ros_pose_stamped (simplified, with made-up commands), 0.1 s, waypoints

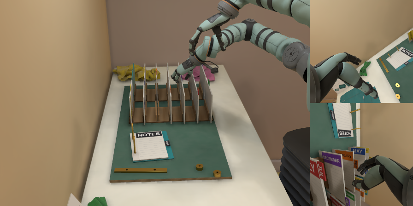R 453 -465 202, -7 -62 -78, 99 4 -13, 26, tips 13 20 104, 20 59 105, 6 59 105. L 484 -98 444, 0 0 -100, -100 0 0, 81, tips 13 10 103, 18 -89 104, 3 -90 105. Base. Camera 875 928 800, -19 -88 -44, -97 23 -3
right_pose: {position: {x: 0.4535, y: -0.4651, z: 0.2023}, orientation: {x: 0.637, y: 0.696, z: -0.269, w: 0.194}}
right_gripper: {position: 0.0263}
right_thumb: {thumb_x: 0.0128, thumb_y: 0.0201, thumb_z: 0.1044}
right_index: {index_x: 0.0199, index_y: 0.0588, index_z: 0.1053}
right_middle: {middle_x: 0.0055, middle_y: 0.0592, middle_z: 0.1051}
left_pose: {position: {x: 0.4841, y: -0.0982, z: 0.4443}, orientation: {x: 0.707, y: -0.707, z: -0.002, w: 0.000}}
left_gripper: {position: 0.0806}
left_thumb: {thumb_x: 0.0127, thumb_y: 0.0103, thumb_z: 0.1033}
left_index: {index_x: 0.0178, index_y: -0.0890, index_z: 0.1043}
left_middle: {middle_x: 0.0034, middle_y: -0.0895, middle_z: 0.1053}
base: {forward: 0.0000, left: 0.0000, turn_left: 0.000}

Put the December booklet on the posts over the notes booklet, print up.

right_pose: {position: {x: 0.4428, y: -0.4885, z: 0.1956}, orientation: {x: 0.716, y: 0.647, z: -0.209, w: 0.159}}
right_thumb: {thumb_x: 0.0129, thumb_y: 0.0203, thumb_z: 0.1040}
right_index: {index_x: 0.0196, index_y: 0.0586, index_z: 0.1051}
right_middle: {middle_x: 0.0046, middle_y: 0.0599, middle_z: 0.1050}
left_pose: {position: {x: 0.4840, y: -0.0977, z: 0.4438}, orientation: {x: 0.707, y: -0.707, z: -0.001, w: 0.000}}
